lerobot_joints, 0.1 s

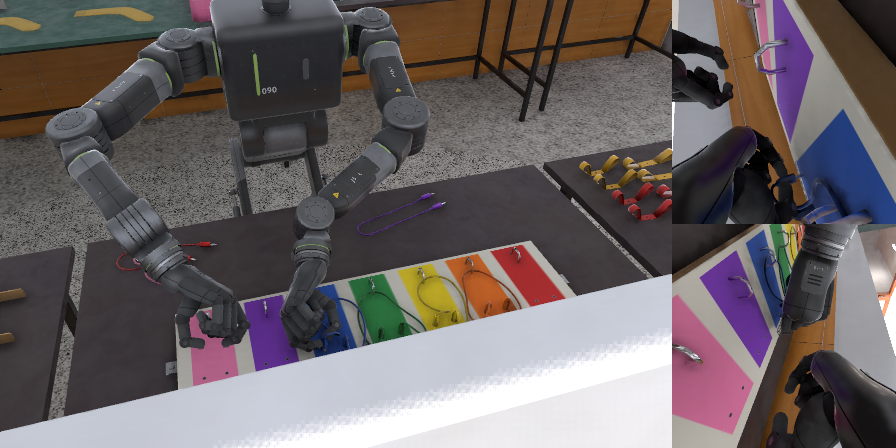R joints 89 43 -82 67 99 -35 -78, 738 -249 86, 69 -14 -71, 20 98 0, 13, tips 17 27 106, 17 67 107, 6 43 74, -10 41 66, -22 39 60. L joints 85 -1 -93 55 13 -41 9, 745 -72 44, 79 36 -49, -42 91 -2, 0, tips 18 -35 106, 19 -55 108, 7 -44 67, -10 -42 59, -22 -41 53. Torso joints 191. Base. Camera 1253 -184 748, -74 19 -65, 26 96 -1
{"right_j1.pos": 89.4, "right_j2.pos": 42.5, "right_j3.pos": -81.8, "right_j4.pos": 67.2, "right_j5.pos": 98.6, "right_j6.pos": -34.8, "right_j7.pos": -78.1, "right_grip.pos": 13, "right_thumb_x.pos": 17.3, "right_thumb_y.pos": 27.1, "right_thumb_z.pos": 106.3, "right_index_x.pos": 17.4, "right_index_y.pos": 66.8, "right_index_z.pos": 107.5, "right_middle_x.pos": 6.1, "right_middle_y.pos": 43.2, "right_middle_z.pos": 73.8, "right_ring_x.pos": -9.9, "right_ring_y.pos": 40.6, "right_ring_z.pos": 65.6, "right_little_x.pos": -21.6, "right_little_y.pos": 38.8, "right_little_z.pos": 59.6, "left_j1.pos": 85.4, "left_j2.pos": -1.1, "left_j3.pos": -92.7, "left_j4.pos": 54.7, "left_j5.pos": 13.2, "left_j6.pos": -40.8, "left_j7.pos": 8.6, "left_grip.pos": 0, "left_thumb_x.pos": 17.6, "left_thumb_y.pos": -34.8, "left_thumb_z.pos": 106.3, "left_index_x.pos": 18.9, "left_index_y.pos": -55.5, "left_index_z.pos": 108.3, "left_middle_x.pos": 6.7, "left_middle_y.pos": -44.2, "left_middle_z.pos": 66.7, "left_ring_x.pos": -10.3, "left_ring_y.pos": -41.6, "left_ring_z.pos": 58.9, "left_little_x.pos": -21.9, "left_little_y.pos": -41.2, "left_little_z.pos": 53.1, "t1.pos": 190.7, "forward.pos": 0.0, "left.pos": 0.0, "turn_left.pos": 0.0}

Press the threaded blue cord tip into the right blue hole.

{"right_j1.pos": 89.3, "right_j2.pos": 42.5, "right_j3.pos": -81.8, "right_j4.pos": 67.2, "right_j5.pos": 98.6, "right_j6.pos": -34.8, "right_j7.pos": -78.1, "right_grip.pos": 13, "right_thumb_x.pos": 17.2, "right_thumb_y.pos": 27.7, "right_thumb_z.pos": 106.3, "right_index_x.pos": 17.4, "right_index_y.pos": 66.8, "right_index_z.pos": 107.4, "right_middle_x.pos": 6.0, "right_middle_y.pos": 43.2, "right_middle_z.pos": 74.0, "right_ring_x.pos": -10.0, "right_ring_y.pos": 40.7, "right_ring_z.pos": 66.1, "right_little_x.pos": -21.4, "right_little_y.pos": 39.4, "right_little_z.pos": 60.0, "left_j1.pos": 85.3, "left_j2.pos": -1.2, "left_j3.pos": -92.7, "left_j4.pos": 54.6, "left_j5.pos": 13.2, "left_j6.pos": -40.8, "left_j7.pos": 8.6, "left_grip.pos": 0, "left_thumb_x.pos": 17.9, "left_thumb_y.pos": -38.9, "left_thumb_z.pos": 104.9, "left_index_x.pos": 19.6, "left_index_y.pos": -51.5, "left_index_z.pos": 106.3, "left_middle_x.pos": 6.7, "left_middle_y.pos": -44.2, "left_middle_z.pos": 66.8, "left_ring_x.pos": -10.5, "left_ring_y.pos": -41.7, "left_ring_z.pos": 59.0, "left_little_x.pos": -21.5, "left_little_y.pos": -41.2, "left_little_z.pos": 53.1, "t1.pos": 190.6, "forward.pos": 0.0, "left.pos": 0.0, "turn_left.pos": 0.0}
